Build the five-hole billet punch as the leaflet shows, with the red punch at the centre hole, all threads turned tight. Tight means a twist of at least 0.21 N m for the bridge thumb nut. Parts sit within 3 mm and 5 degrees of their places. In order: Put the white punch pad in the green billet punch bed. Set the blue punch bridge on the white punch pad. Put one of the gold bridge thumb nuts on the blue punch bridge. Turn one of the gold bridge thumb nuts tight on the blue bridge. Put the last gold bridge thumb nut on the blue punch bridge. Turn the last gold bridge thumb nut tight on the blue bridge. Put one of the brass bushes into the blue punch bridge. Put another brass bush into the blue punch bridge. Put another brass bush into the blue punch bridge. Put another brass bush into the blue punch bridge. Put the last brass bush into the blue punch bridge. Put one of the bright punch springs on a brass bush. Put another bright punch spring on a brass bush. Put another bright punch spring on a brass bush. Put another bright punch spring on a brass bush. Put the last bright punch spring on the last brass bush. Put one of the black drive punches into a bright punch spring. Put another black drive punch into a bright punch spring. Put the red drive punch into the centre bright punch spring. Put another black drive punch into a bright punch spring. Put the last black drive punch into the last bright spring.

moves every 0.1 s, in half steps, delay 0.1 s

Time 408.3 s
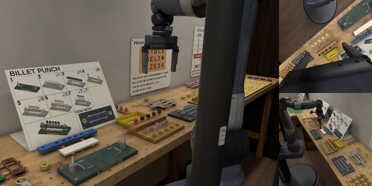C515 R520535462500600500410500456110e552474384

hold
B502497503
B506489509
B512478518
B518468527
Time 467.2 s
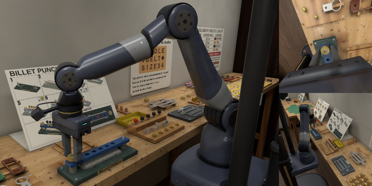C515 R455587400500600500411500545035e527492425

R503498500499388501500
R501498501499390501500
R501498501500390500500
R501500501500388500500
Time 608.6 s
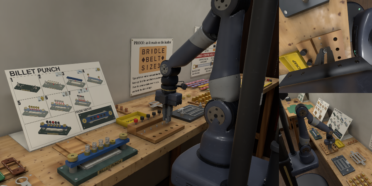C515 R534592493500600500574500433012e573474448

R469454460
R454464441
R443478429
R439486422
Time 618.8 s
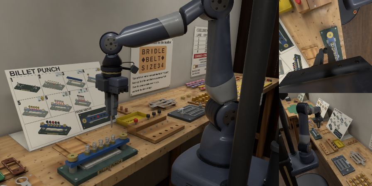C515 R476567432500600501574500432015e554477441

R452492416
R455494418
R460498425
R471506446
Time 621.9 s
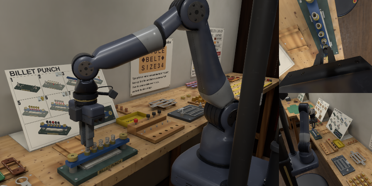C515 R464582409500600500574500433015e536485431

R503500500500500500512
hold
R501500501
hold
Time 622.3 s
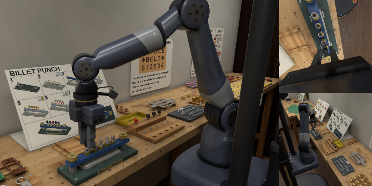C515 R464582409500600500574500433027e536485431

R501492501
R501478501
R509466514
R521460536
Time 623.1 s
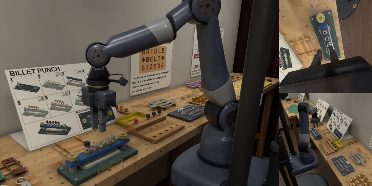C515 R473575426500600500574500432027e548479438

R552506588
R552506588
R552506588
R552506585
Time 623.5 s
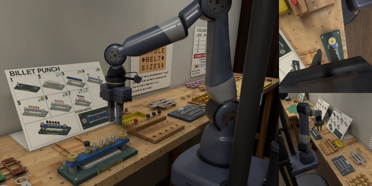C515 R485576445500600499574500433027e558476444

R552506585
R552506588
R552506588
R552508588
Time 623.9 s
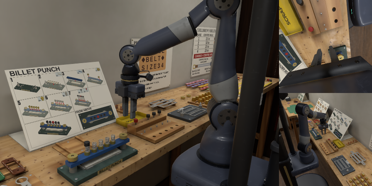C515 R496578463500600499574500433027e565475446

R552506588
R552506588
R551508587
R546510583
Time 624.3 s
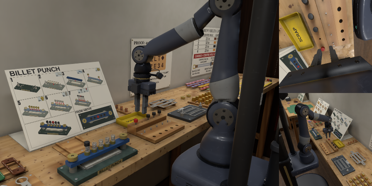C515 R507580482500600499574500433027e569475448

R538514568
R526518543
R515518525
hold
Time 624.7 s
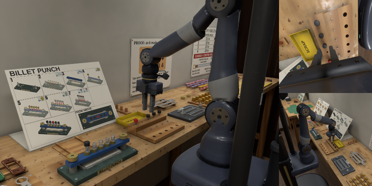C515 R513583492500600499574500433027e567475451

hold
hold
hold
hold
R500500500
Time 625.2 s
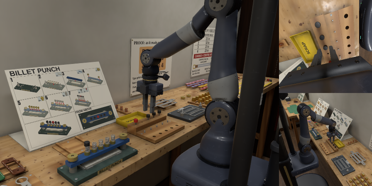C515 R513584492500600500574500433027e567475451

R499500499
hold
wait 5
R501510501
R503520503
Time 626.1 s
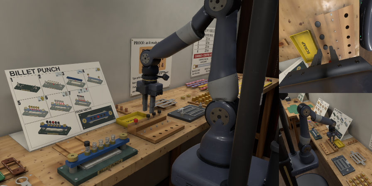C515 R513584492500600500574500433027e566475452

R503524503
R503524500
R501518499
R500508500
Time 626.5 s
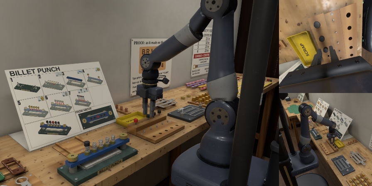C515 R513589492500600500574500433027e564476454

hold
hold
R503500500500502500473
hold
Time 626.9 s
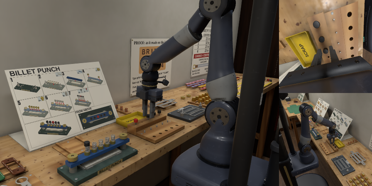C515 R513590492500600500574500432027e564476454

hold
R500498500
hold
hold
hold
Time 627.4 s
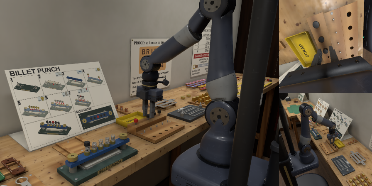C515 R513590492500600500573500432017e564476454

hold
R501498501
R501486501
R500468500
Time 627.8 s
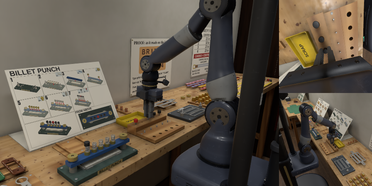C515 R513589492500600500573500432015e564476453

R500446500
R498430496
R484432470
R469446442
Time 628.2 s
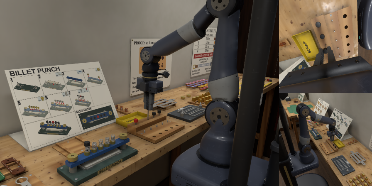C515 R513577491500600500573500432015e571474448

R457466423
R451482414
R449492410
R449492410
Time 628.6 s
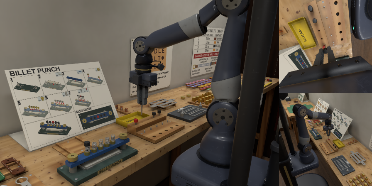C515 R503570474500600501573500432015e572474445

R449492410
R448492406
R451494409
R449494410
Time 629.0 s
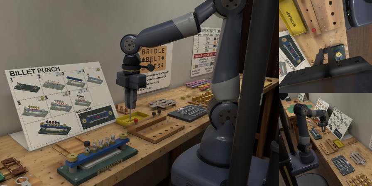C515 R492568455500600501573500432015e566475444

R448492409
R448492409
R451494409
R449494410
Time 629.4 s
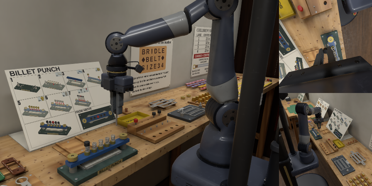C515 R480567435500600501573500432015e556477441

R451494414
R457498423
R469508442
R481514464
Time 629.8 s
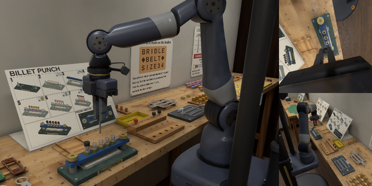C515 R470566417500600501573500432015e546480435

R492510485
hold
R501500501
hold
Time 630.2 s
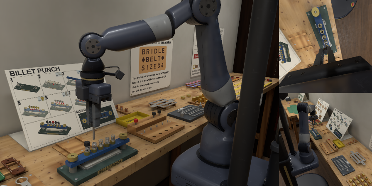C515 R468568414500600500573500432015e545481434

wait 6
R503498503
hold
hold
hold
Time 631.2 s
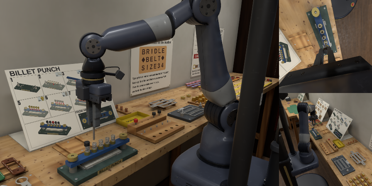C515 R468568414500600500573500432015e545481435

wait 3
R503504500
R503512500
R501520501
R501524501
R501528501
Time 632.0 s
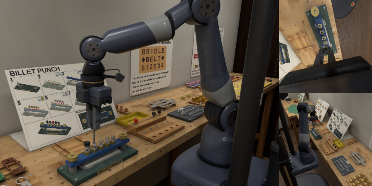C515 R468571414500600500573500432015e543481434

R501526501
R501526501
R503528500
R503528500
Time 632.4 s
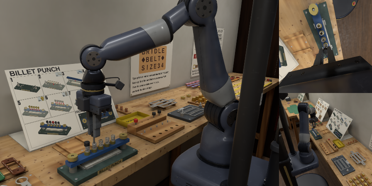C515 R468578414500600500573500432015e541482433

R501524501
R503514503
hold
R501500501
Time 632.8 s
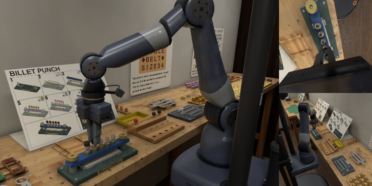C515 R468582414500600500573500432015e540483433

hold
R501500501500500500512
hold
hold
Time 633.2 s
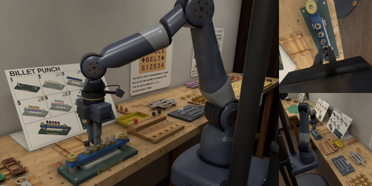C515 R468582414500600500573500432027e540483433

hold
R501496501
R501486501
R503472506
R514464529
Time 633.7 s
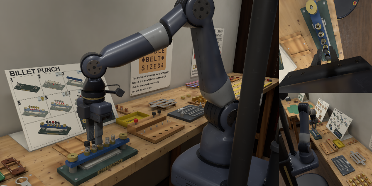C515 R468580414500600500573500432027e541482434

R529466557
R542482582
R548500596
R550508600
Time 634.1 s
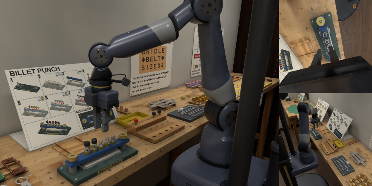C515 R475575428500600500573500432027e551478440

R548510598501498499500
R550510600
R550510603
R548510601
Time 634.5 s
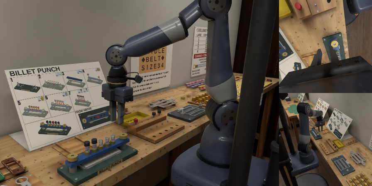C515 R486577449500600500574499433027e559476445

R548510598
R547512597
R544514589
R533520568
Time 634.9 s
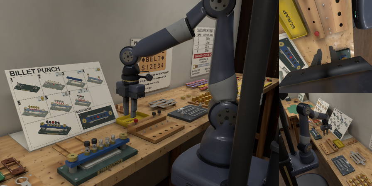C515 R496580470500600499574499432027e563475449

R520522543
R509514519
R503504506
hold
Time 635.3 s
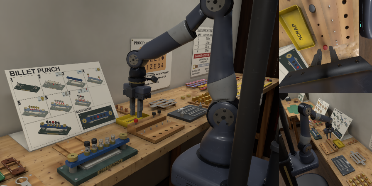C515 R500584478500600500574499433027e562476450

hold
hold
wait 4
R500510500
R500520500499500501500
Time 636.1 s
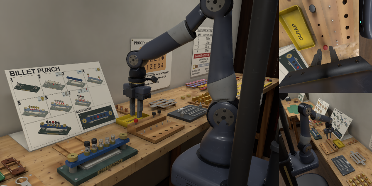C515 R500585478501600500574500433027e561476450

R501524501
R501524501
R501516501
R500508500
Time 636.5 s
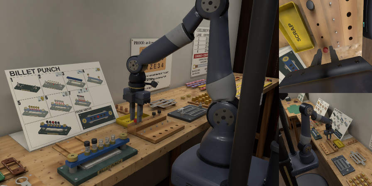C515 R500589478500600499574499433027e558477452

hold
hold
R503498500500500500473
hold
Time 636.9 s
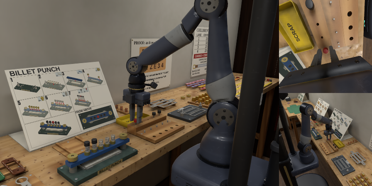C515 R500590478500600499574500433023e558477452

hold
hold
R501496501
R501484501
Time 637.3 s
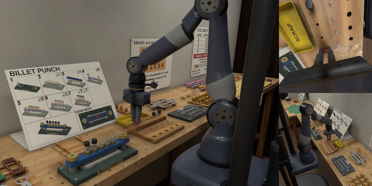C515 R500589478500600499574499433015e558477452

R500468500
R500446500
R498430496
R489430471
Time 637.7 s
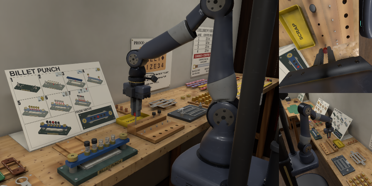C515 R499579477500600500574500432015e565475449

R476444443
R465464422
R461482413
R459488408
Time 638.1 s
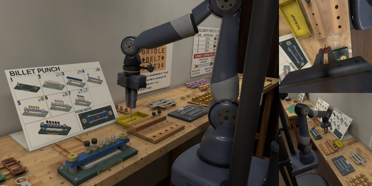C515 R492570462500600500574500433015e566475446

R459488408
R459488408
R461490410
R459490408
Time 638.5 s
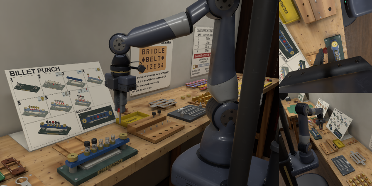C515 R483567442500600500574500433015e560476443

R459490408
R461492415
R467496424
R476506443
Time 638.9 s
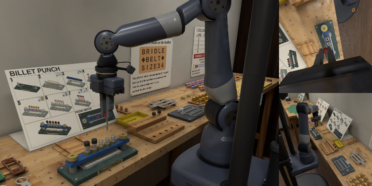C515 R474566423500600500574500432015e552478438

R486514465
R494510486
hold
R501498501
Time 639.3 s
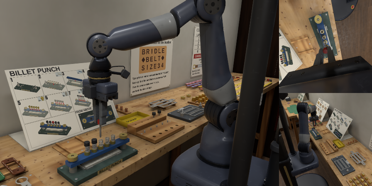C515 R472568418500600500574500432015e549479437

hold
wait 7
R501506501
R501512501
R503520503
